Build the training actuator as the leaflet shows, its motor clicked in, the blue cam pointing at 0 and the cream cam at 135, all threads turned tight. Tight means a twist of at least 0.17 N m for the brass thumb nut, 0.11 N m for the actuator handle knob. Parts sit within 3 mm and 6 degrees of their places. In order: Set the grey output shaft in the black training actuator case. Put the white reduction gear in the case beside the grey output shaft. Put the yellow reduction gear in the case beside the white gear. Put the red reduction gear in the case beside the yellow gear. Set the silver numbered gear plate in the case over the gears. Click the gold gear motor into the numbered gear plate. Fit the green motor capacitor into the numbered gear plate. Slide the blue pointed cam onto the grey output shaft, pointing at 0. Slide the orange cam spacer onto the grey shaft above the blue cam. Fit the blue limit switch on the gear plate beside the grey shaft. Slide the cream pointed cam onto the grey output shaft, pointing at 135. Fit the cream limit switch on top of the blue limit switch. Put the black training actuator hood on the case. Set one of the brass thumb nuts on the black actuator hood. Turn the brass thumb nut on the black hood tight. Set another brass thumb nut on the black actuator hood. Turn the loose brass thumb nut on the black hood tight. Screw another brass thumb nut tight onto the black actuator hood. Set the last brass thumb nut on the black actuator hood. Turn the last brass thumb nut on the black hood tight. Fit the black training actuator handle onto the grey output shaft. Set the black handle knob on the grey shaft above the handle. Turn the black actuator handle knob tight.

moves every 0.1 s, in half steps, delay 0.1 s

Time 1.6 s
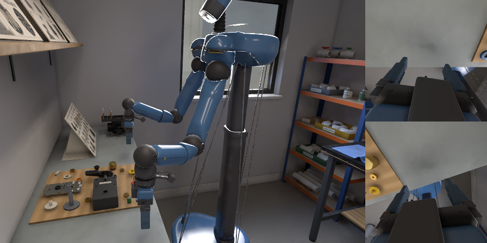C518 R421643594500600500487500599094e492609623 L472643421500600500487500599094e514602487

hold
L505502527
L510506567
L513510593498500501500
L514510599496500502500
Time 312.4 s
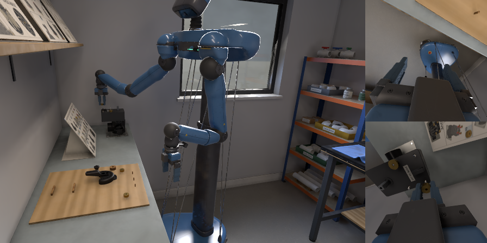C518 R346616703500600500401500485023e413577664 L490650504500600500446500584094e552611551

R502514504
R501506502
hold
hold
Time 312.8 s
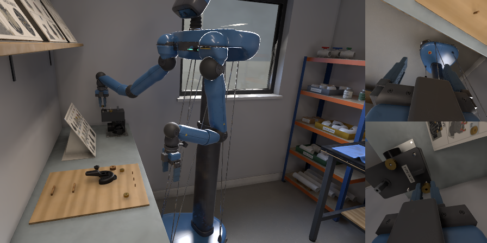C518 R346618704500600500401500485023e413578664 L490650504500600500446500584094e552611551

hold
hold
R498506501
R499512503
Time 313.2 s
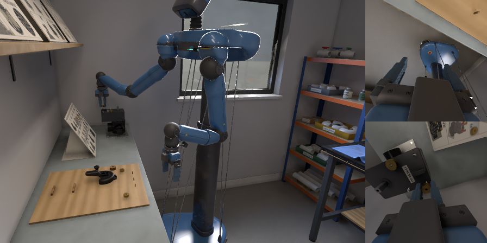C518 R346619704500600500401500485023e413578664 L490650504500600500446500584094e552611551

R499512503
R500512500
R500508500
hold
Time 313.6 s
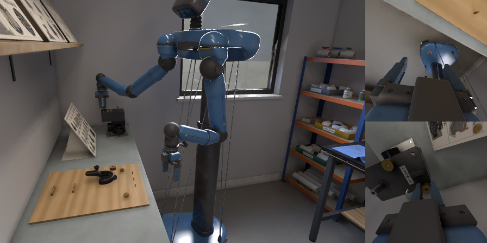C518 R346622704500600500401500485023e413578664 L490650504500600500446500584094e552611551

hold
R500504500
R502510499
R502508499
hold
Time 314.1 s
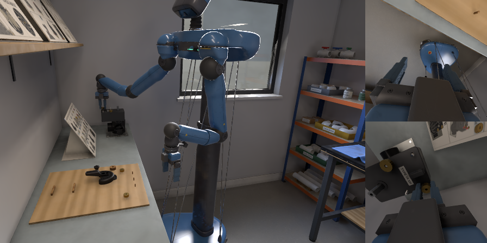C518 R346623704500600500401500485023e413578664 L490650504500600500446500584094e552611551

hold
R500502500500540500500
R500502500500578500500
R500502500500590500500
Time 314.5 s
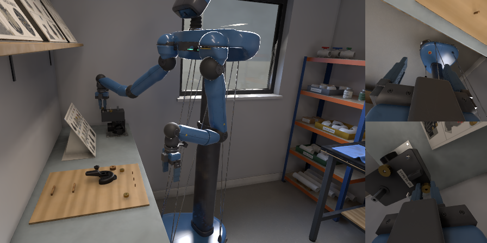C518 R346623704500600500401500514023e413578664 L490650504500600500446500584094e552611551

R500502500500592500500
R502502499500592500500
R502502499500592500500
R502502499500592500500
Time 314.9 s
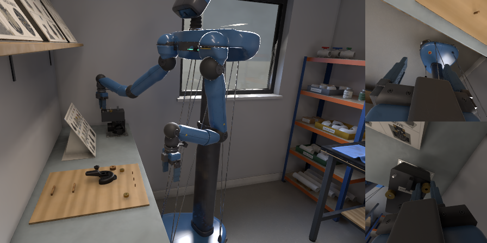C518 R346623704500600500434500575023e413578664 L490650504500600500446500584094e552611551

R502502499500584500500
R502502499500552500500
hold
hold
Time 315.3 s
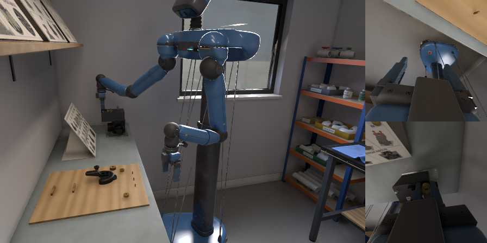C518 R346623704500600500469500595023e413578664 L490650504500600500446500584094e552611551

R502502499500500500500
hold
R502502499500500500510
R502502499500498500504
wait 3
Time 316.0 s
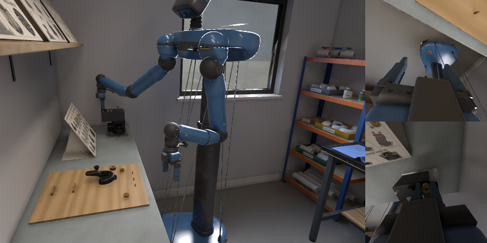C518 R346623704500600500469500595033e414579664 L490650504500600500446500584094e552611551

hold
R503500501
R517502507
R531502511
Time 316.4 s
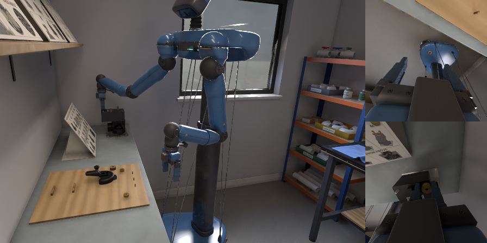C518 R346623704500600500469500595027e415580664 L490650504500600500446500584094e552611551

R523500513
R500500509
R463500494
R436500482
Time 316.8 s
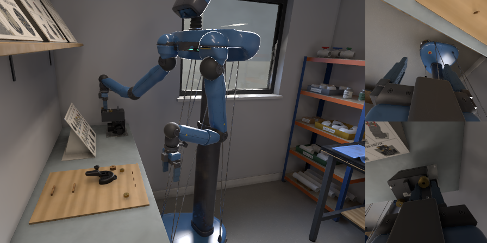C518 R349624706501600499469501595029e414579665 L490650504500600500446500584094e552611551

R451500480
R487500484
R536502499
R565498516
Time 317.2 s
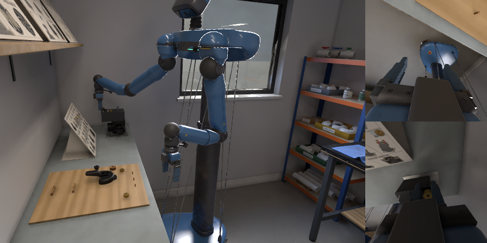C518 R342624702500600500468500595028e413578664 L489650504500600500446500584094e552611551

R551498520
R513496516
R466498500
R436502482
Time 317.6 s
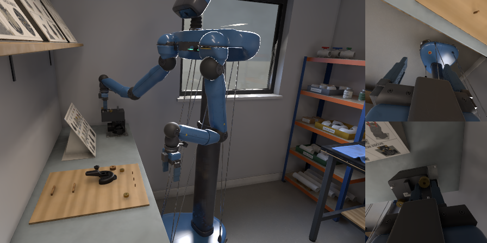C518 R349623706500600500469500595028e414579665 L491650504500600500446500584094e552611551

R449502480
R487502484
R537500501
R566496517
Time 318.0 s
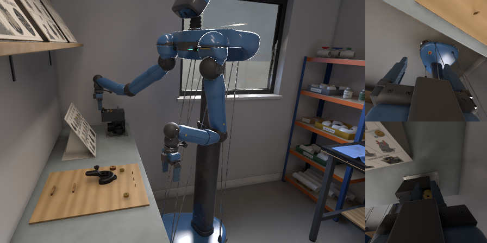C518 R342624702500600500468500595028e413578664 L489650504500600500446500584094e552611551

R553498519
R513498516
R463498499
R434502483
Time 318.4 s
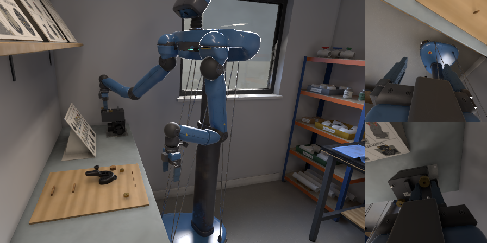C518 R349623706500600500469500595028e414579665 L491650504500600500446500584094e552611551

R449502480
R489502483
R538500500
R566496517
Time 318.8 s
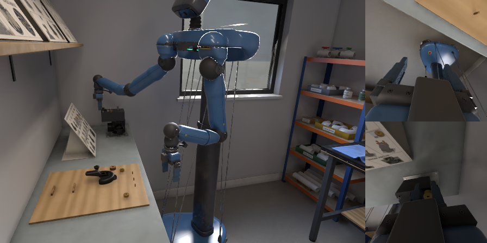C518 R342624702500600500468500595028e413578664 L489650504500600500446500584094e552611551

R553496519
R513496516
R463498499
R434502483
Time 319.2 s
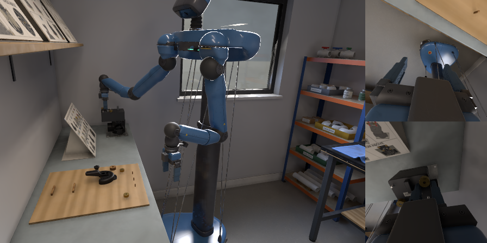C518 R349623706500600500469500595028e414579665 L491650504500600500446500584094e552611551

R450502479
R489502483
R537500501
R566496517
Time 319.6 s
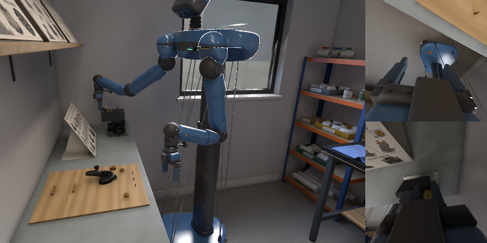C518 R342624702500600500468500595028e413578664 L489650504500600500446500584094e552611551

R554496521
R513496516
R463498499
R434502483
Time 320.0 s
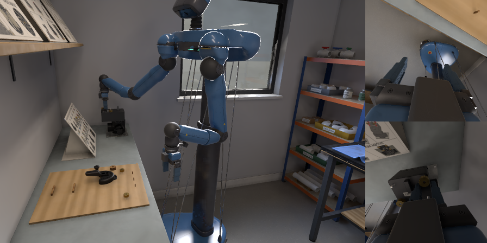C518 R349623706500600500469500595028e414579665 L491650504500600500446500584094e552611551

R450502479
R489502483
R537502501
R566498517
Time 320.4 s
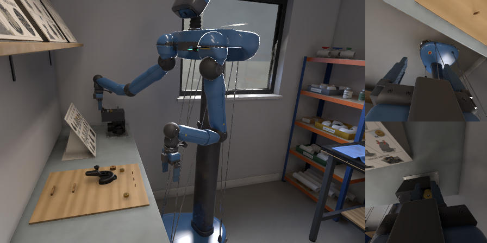C518 R342624702500600500468500595028e413578664 L489650504500600500446500584094e552611551

R553496519
R515496515
R464498501
R433504485
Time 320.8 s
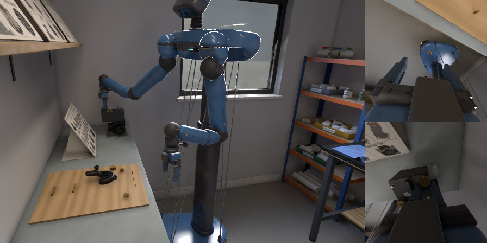C518 R349623706500600500469500595028e414579665 L491650504500600500446500584094e552611551

R446502488
hold
hold
R504498503
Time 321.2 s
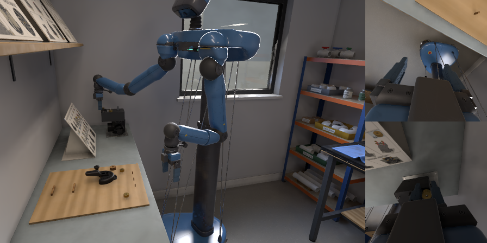C518 R340624703501600500469500595028e410574665 L489650504500600500446500584094e552611551

R504498500
R505498493
R512500489
R538500500
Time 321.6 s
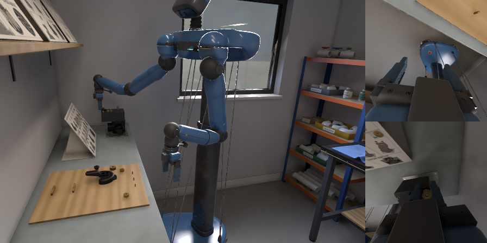C518 R341623703500600500469500595027e411576664 L490650504500600500446500584094e552611551

R563500517
R549500520
R512500514
R466498500
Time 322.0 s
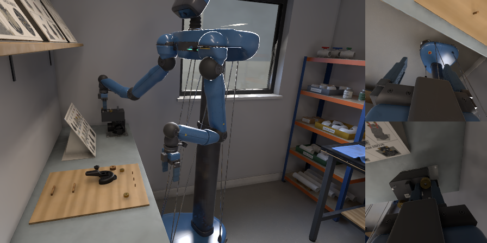C518 R350624706500600500469500595027e416581665 L490650504500600500446500584094e552611551

R437500483
R450500479
R487500484
R537502501
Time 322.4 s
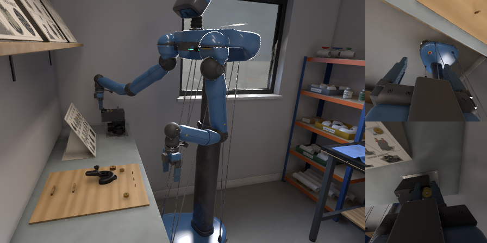C518 R341624702500600500468500595027e411576664 L490650504500600500446500584094e552611551

R566498517
R553498519
R513496516
R463498499
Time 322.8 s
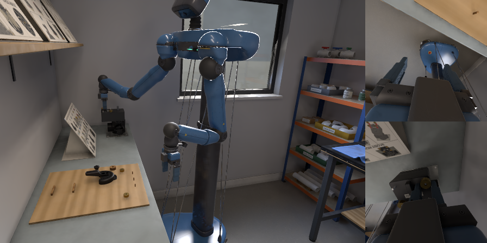C518 R350623706500600500469500595027e416581665 L490650504500600500446500584094e552611551

R434502483
R449502480
R489502483
R538502500
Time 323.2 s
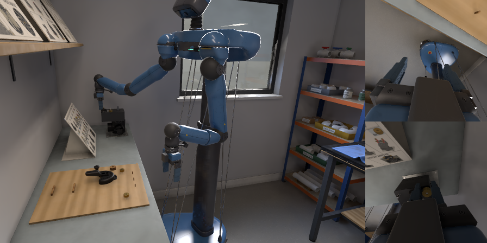C518 R341624702501600500468500595027e411576664 L490650504500600500446500584094e552611551

R566498517
R553496519
R515496515
R466498500
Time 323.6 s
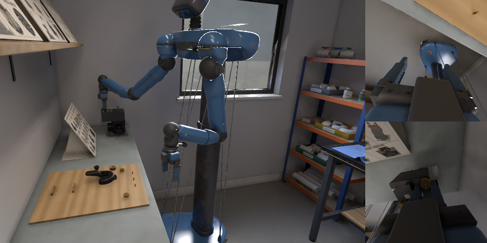C518 R350623706500600500469500595027e416581665 L490650504500600500446500584094e552611551

R434502483
R446502479
R486502482
R537502501
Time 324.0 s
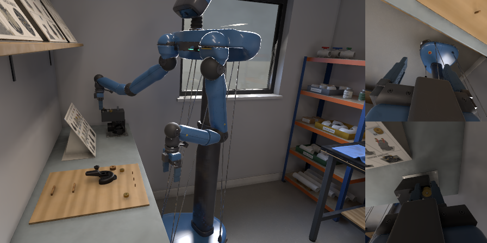C518 R341624702500600500468500595027e411576664 L490650504500600500446500584094e552611551

R566498517
R560498523499502498500
R520496517
R468496499
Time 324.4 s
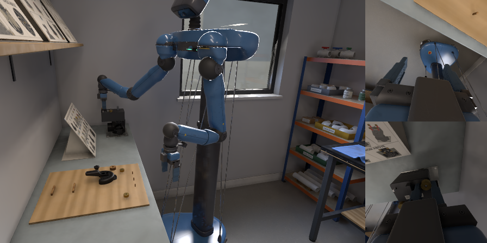C518 R350624706500600500469500595027e416581665 L490650504500600500446500584094e552611551

R434502483
R446502479
R484502483
R536502499
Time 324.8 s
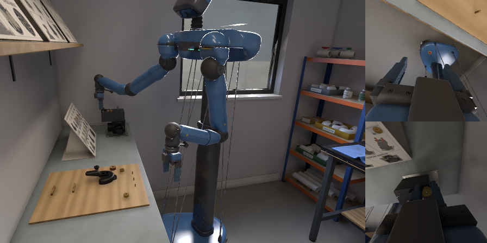C518 R341624702501600500469500595027e411576664 L490650504500600500446500584094e552611551

R566498517
R560496523
R521496518
R468498499
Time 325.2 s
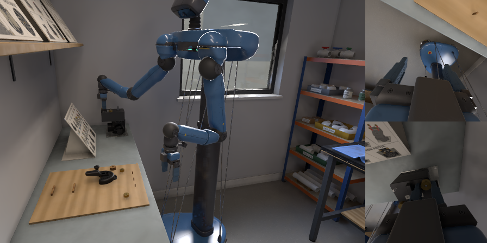C518 R350623706500600500469500595027e416581665 L490650504500600500446500584094e552611551

R434502483
R443502478
R484504482
R536502499
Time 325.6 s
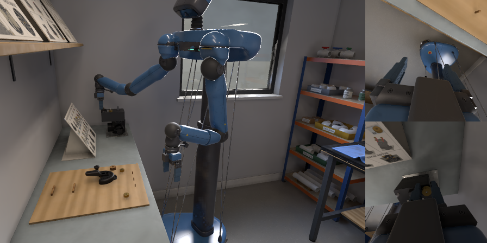C518 R341624702501600500469500595027e411576664 L490650504500600500446500584094e552611551

R563496517
R542496512
R498496501
R480496497
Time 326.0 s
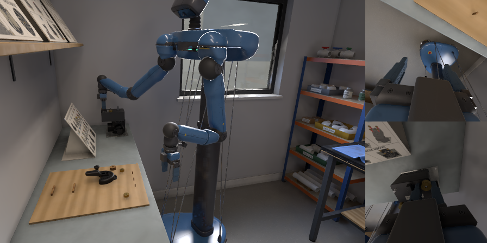C518 R348624705500600500469500595027e414580664 L490650504500600500446500584094e552611551

hold
R493504499
R498502501500500500473
hold
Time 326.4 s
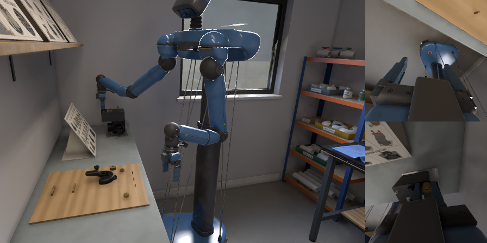C518 R345624704500600500469500595027e414579664 L490650504500600500446500584094e552611551

hold
hold
hold
hold
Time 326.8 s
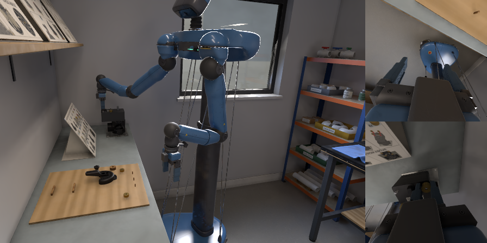C518 R346623704500600500469500595024e414579664 L490650504500600500446500584094e552611551

hold
hold
R500500500500516500500
R499500498500532500500
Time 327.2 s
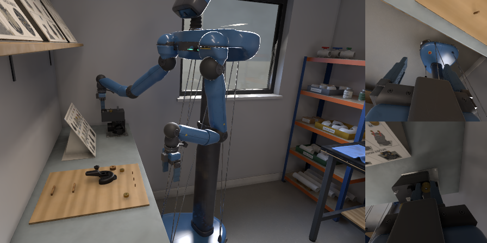C518 R346623704500600500470500595023e414579664 L490650504500600500446500584094e552611551

R499500498500540500500
R499500498500542500500
R500500500500542500500
R500500500500542500500
